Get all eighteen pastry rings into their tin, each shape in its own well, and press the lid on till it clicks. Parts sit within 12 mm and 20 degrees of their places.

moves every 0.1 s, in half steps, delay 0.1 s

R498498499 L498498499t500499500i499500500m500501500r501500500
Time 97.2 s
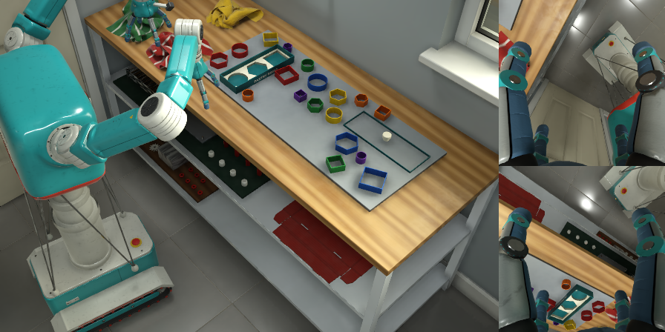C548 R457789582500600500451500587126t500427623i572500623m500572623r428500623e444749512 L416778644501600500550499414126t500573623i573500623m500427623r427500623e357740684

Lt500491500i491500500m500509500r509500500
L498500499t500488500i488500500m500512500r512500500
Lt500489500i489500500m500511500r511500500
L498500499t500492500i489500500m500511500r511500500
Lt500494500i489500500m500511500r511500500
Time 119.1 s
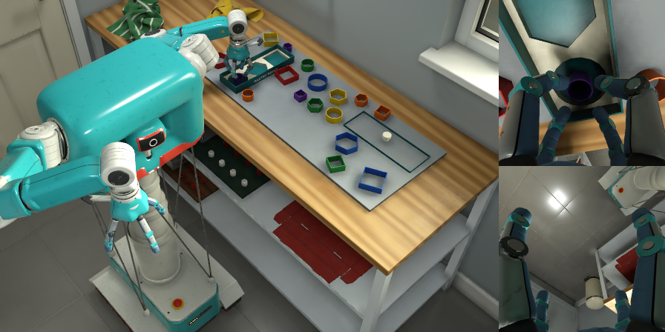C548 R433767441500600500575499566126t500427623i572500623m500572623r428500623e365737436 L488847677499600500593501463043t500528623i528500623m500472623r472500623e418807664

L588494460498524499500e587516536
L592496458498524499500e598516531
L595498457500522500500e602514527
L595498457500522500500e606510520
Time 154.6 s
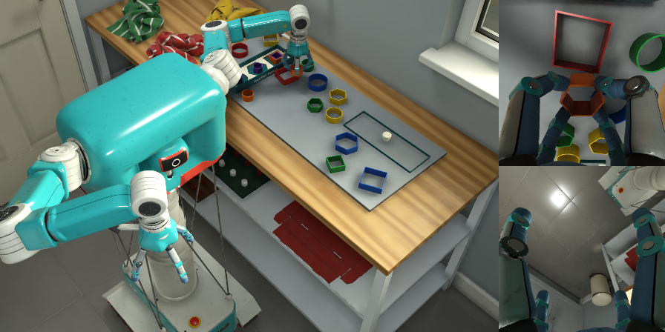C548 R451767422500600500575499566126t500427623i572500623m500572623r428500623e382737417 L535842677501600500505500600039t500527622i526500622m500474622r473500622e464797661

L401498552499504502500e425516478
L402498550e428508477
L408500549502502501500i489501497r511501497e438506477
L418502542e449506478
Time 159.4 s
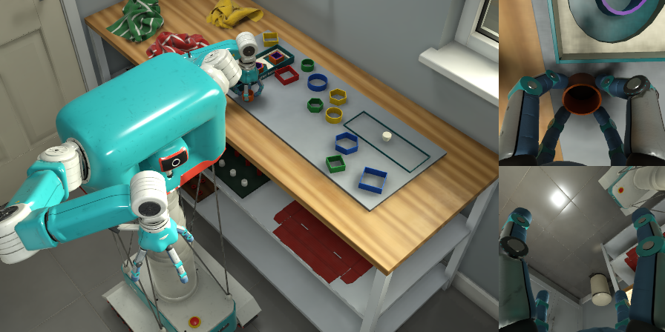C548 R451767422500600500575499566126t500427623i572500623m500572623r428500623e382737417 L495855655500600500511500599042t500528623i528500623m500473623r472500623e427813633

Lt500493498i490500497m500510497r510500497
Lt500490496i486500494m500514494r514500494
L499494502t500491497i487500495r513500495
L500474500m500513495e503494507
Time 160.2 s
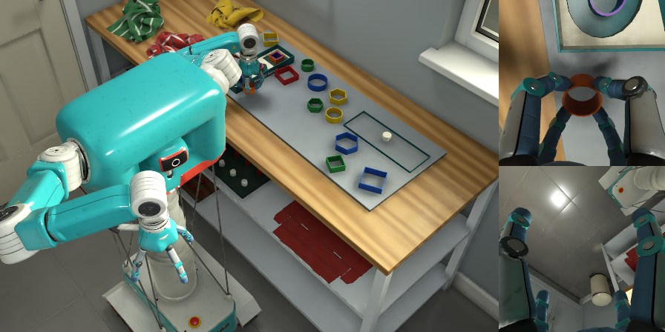C548 R451767422500600500575499566126t500427623i572500623m500572623r428500623e382737417 L498844656500600501510499599037t500526623i525500623m500475623r475500622e430808639

L533486519499496502500
L522498511
L508498503
hold
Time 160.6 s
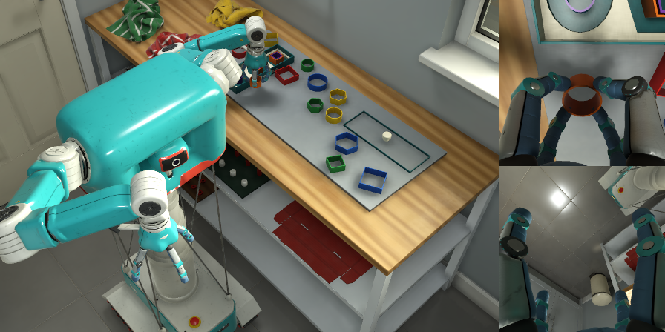C548 R451767422500600500575500566126t500427623i572500623m500572623r428500623e382737417 L502842659499600500509500600037t500526623i525500623m500475623r475500622e434808644

hold
hold
B491500501
L500498500 B475500501
B462500500
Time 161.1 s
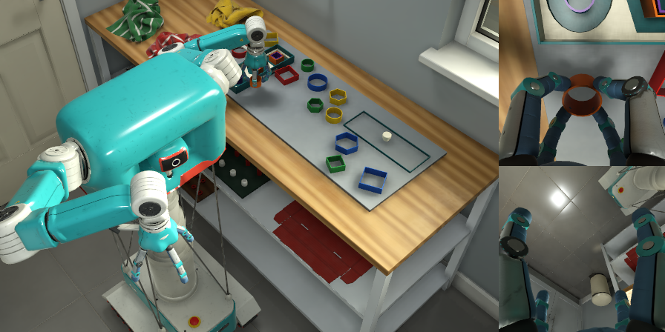C548 R450768423500600501575500566126t500427623i572500623m500572623r428500623e379737421 L501842660499600501508499600037t500526623i525500623m500475623r475500622e431808648

B455500499
B456500499
B464500499
B478500499
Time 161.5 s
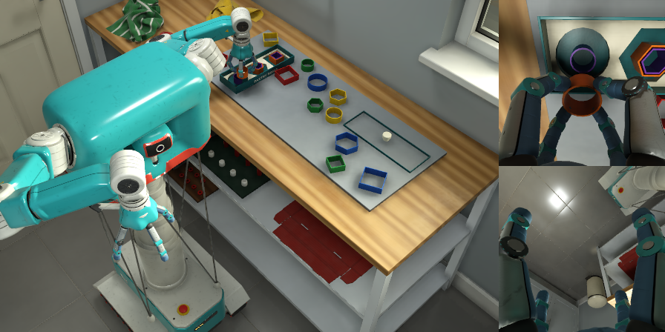C548 R436767438501600500575499567126t500427623i572500623m500572623r428500623e367737434 L488842675499600500508500600037t500526623i525500623m500475623r475500622e419808661

hold
hold
hold
hold
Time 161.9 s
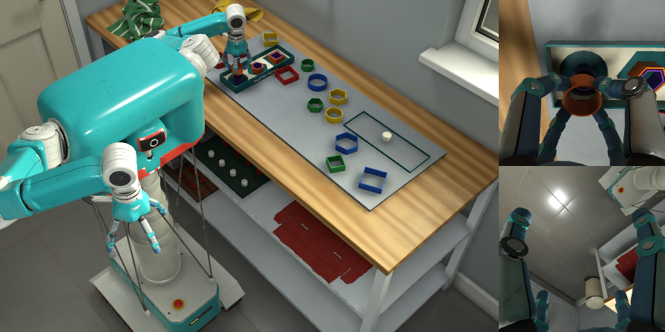C548 R435768440500600500575500567126t500427623i572500623m500572623r428500623e366737435 L486842677499600500508500600037t500526623i525500623m500475623r475500622e418808662

hold
hold
hold
hold
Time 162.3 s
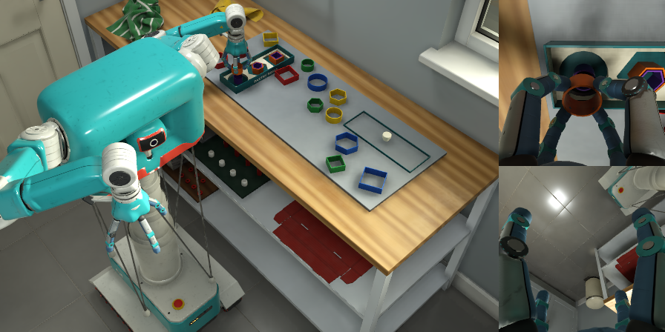C548 R434768440500600500575499567126t500427623i572500623m500572623r428500623e365737435 L486842677499600500508500600037t500526623i525500623m500475623r475500622e418808662

hold
hold
L502512501498500499500
L500526503
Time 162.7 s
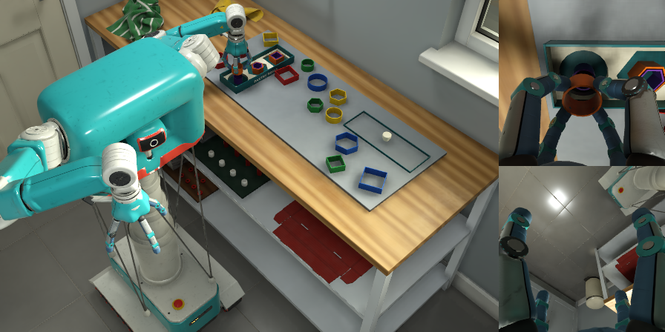C548 R434767440500600500575499566126t500427623i572500623m500572623r428500623e365737435 L486843677499600500509500600037t500526623i525500623m500475623r475500622e418808662

L499526504500500497500
L499520502
L500524500
L501530498
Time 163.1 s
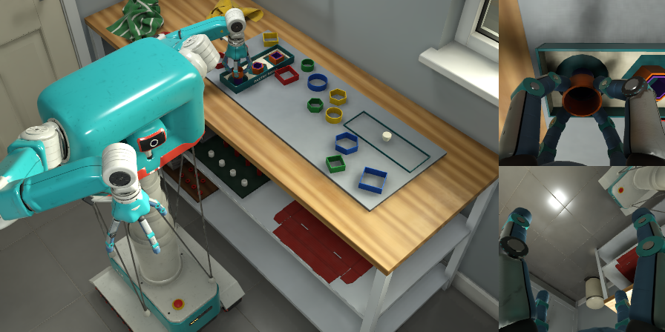C548 R434767440500600500575499566126t500427623i572500623m500572623r428500623e365737435 L486848678501600500509500600037t500526623i525500623m500475623r475500622e417810660

L500528500
L499520502t500494498i491501497m500509497r509501497
L499512502t500498499i497500499m500503499r503500499
L500504500t500501500i501500500m500499500r499500500
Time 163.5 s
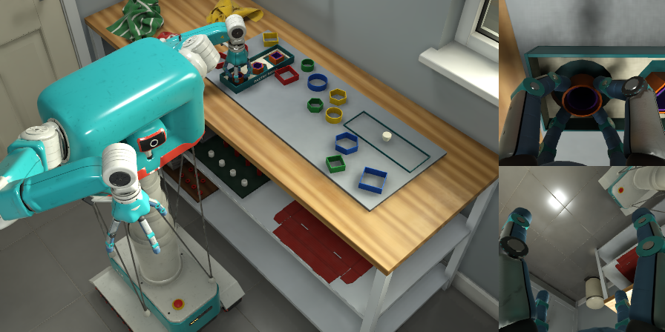C548 R434767440500600500575499566126t500427623i572500623m500572623r428500623e365737435 L486854678501600500509500600038t500526623i525500623m500475623r475500622e417813658

L500500500t500502500i502500500m500498500r498500500
Lt500503500i503500500m500497500r497500500
Lt500503500i503500500m500497500r497500500
Li503500500m500497500
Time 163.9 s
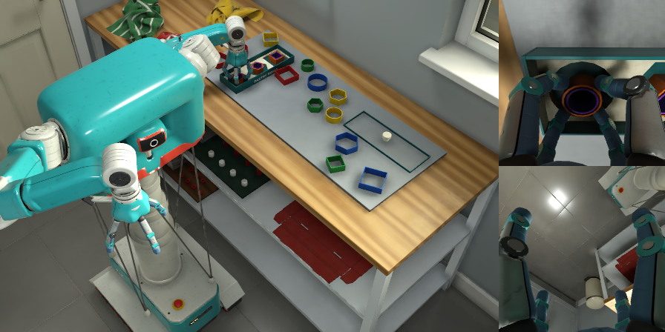C548 R434767440500600500575499566126t500427623i572500623m500572623r428500623e365737435 L486855678501600500509500600043t500529623i528500623m500472623r472500623e417813658

Lt500502500m500497500r498500500
Li502500500
Lr499500500
L499498502
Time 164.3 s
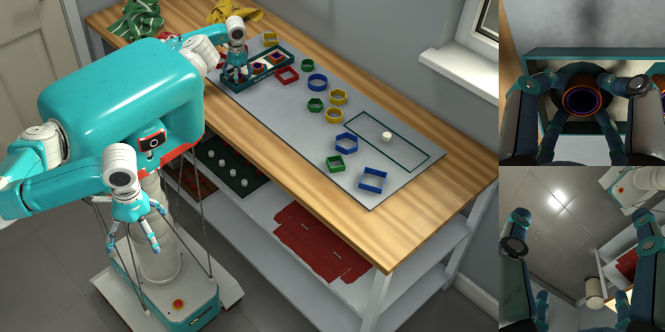C548 R434767440500600500575499566126t500427623i572500623m500572623r428500623e365737435 L486855678501600500509500600048t500531623i531500623m500469623r470500623e417813658

Lr499500500
hold
hold
L500474500
